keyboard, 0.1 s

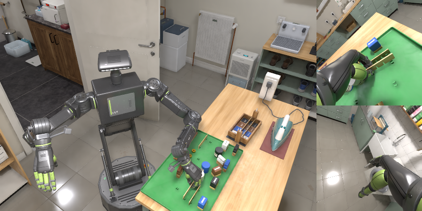R -435 906 621, 0 100 0, 20 0 -98, 96, tips 15 -12 123, 21 106 124, 4 106 125, -13 107 122, -28 104 102. L 187 1205 774, 0 100 0, -81 0 58, 0, tips 15 -40 124, 24 -54 125, 6 -54 125, -10 -40 60, -21 -40 54. Base. Camera 1256, 0 64 77, 100 0 0

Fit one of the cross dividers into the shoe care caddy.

-
